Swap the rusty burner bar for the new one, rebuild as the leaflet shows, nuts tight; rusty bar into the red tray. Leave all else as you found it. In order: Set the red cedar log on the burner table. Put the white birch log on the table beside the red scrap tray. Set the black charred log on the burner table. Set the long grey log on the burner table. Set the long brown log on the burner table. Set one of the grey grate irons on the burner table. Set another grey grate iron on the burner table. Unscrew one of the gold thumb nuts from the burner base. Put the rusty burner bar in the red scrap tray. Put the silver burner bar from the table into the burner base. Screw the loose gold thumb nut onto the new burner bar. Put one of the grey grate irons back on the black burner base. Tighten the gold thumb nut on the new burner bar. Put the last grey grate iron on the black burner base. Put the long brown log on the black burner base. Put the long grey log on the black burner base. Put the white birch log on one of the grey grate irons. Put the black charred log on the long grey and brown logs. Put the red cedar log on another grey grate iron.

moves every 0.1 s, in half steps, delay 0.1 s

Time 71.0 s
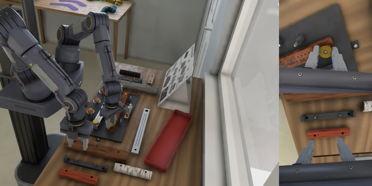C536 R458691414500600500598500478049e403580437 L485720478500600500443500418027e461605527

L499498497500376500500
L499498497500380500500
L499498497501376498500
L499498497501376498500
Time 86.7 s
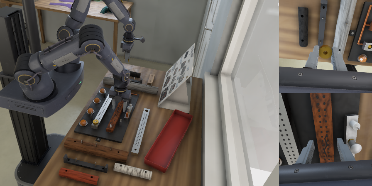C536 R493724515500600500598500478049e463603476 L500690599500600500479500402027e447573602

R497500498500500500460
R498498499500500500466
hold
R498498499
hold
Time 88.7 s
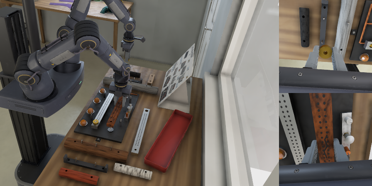C536 R494712514500600500597500477033e458597473 L500690600500600500478500402027e447573602

R590486431498510492500
R599500427497512489500
R602508427497512489500
R601510424495510488500
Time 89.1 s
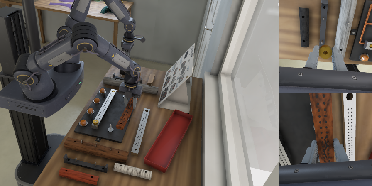C536 R511707501506600498596494472033e458599467 L500690600500600500478500402027e447573602

R601510424495510488500e530554480
R603510425495510488500
R602510427495512488500
R603510425495512488500
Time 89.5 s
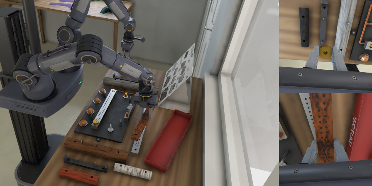C536 R532710486513599495593486465033e464609463 L500690600500600500478500402027e447573602

R596508428495510488500
R589508433495510488500
R572506447496508491500
R550504464497506494500
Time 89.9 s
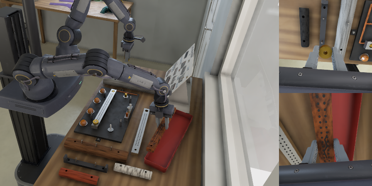C536 R552712471519598490588479459033e470623464 L500690600500600500478500402027e447573602

R526500483
hold
hold
hold
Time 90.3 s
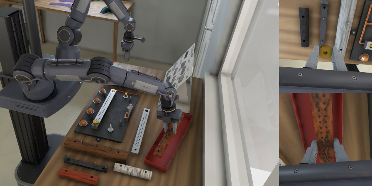C536 R560713466521597488587476457033e473631465 L500690600500600500478500402027e447573602

R497496501
hold
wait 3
R497512501
R497528501
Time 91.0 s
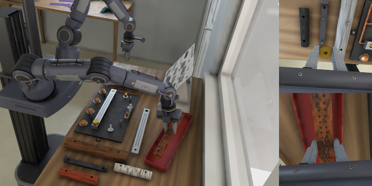C536 R560713467522597488587476457033e473631466 L500690600500600500478500402027e447573602

R496546500
R497552498
R497548501
R497536501500500500512
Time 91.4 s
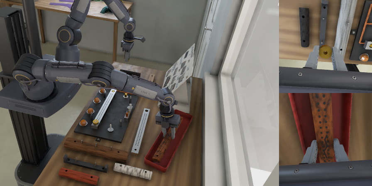C536 R559723467521597488587476457033e474636466 L500690600500600500478500402027e447573602

R497518501
R497504498
hold
hold
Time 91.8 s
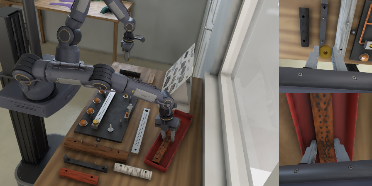C536 R559727467521597488587476457043e474640467 L500690600500600500478500402027e447573602

hold
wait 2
R498480499
R497458501
R490428506500498500500
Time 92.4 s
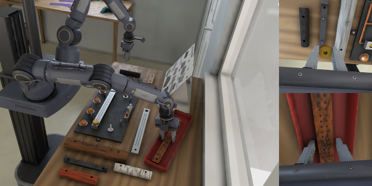C536 R559726467521597488587476457045e474639467 L500690600500600500478500402027e447573602

R475412511502494504505
R449412521504490509500
R423426534505484515500
R405436545508480518500
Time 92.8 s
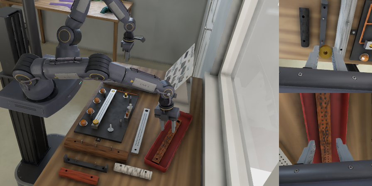C536 R555710469519598490589478460048e471625464 L500690600500600500478500402027e447573602

R400442547510480519500e459430472
R404446544507480520500e461442476
R410450541505482519500
R431462532505486515500
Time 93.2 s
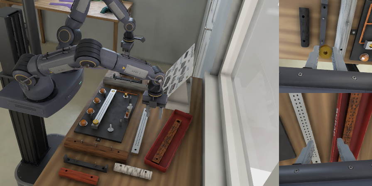C536 R536698478508600497596492472050e462608459 L500690600500600500478500402027e447573602

R450474522504490509500
R473488510503494506500
hold
hold
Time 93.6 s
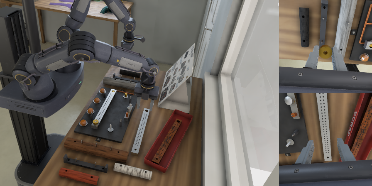C536 R525692483501600500598499479050e457602457 L500690600500600500478500402027e447573602

hold
R498516499
R498538499
R498566499
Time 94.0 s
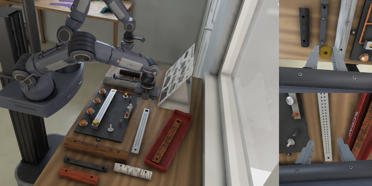C536 R525693483500600500598500479050e458603457 L500690600500600500478500402027e447573602

R498584499
R498594499
R498592499
R498592499
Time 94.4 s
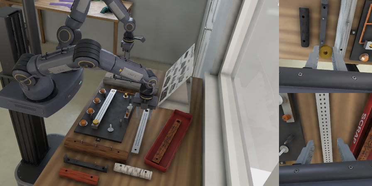C536 R525709483500600500598500480050e463611457 L500690600500600500478500402027e447573602

R498586499
R499568502
R498548499
R498524499
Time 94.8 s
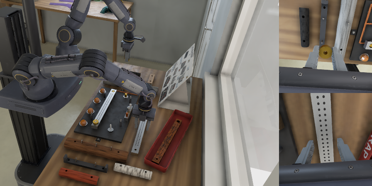C536 R525727483499600500598501479050e468621459 L500690600500600500478500402027e447573602

hold
hold
R497496501498500499460
R497498501500500500460
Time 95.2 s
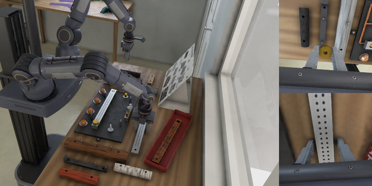C536 R525730483500600500598500479050e468623459 L500690600500600500478500402027e447573602

R498498499500500500460
hold
hold
R497498501500500500461
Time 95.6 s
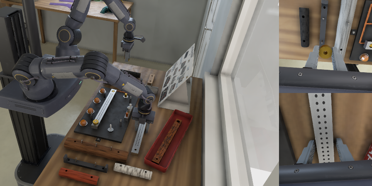C536 R525730483500600500598500479039e468623459 L500690600500600500478500402027e447573602

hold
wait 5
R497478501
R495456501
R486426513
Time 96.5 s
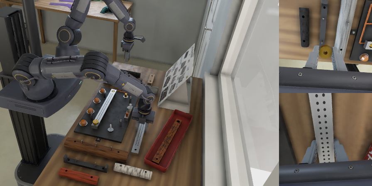C536 R525729483500600500598500479033e468622459 L500690600500600500478500402027e447573602

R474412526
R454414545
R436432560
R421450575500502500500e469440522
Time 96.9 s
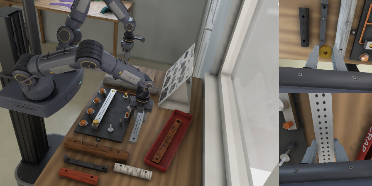C536 R520714488500600500598500479034e463609460 L500690600500600500478500402027e447573602

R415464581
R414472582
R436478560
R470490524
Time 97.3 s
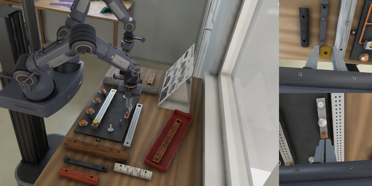C536 R504705504500600500598499478000e456597466 L500690600500600500478500402027e447573602

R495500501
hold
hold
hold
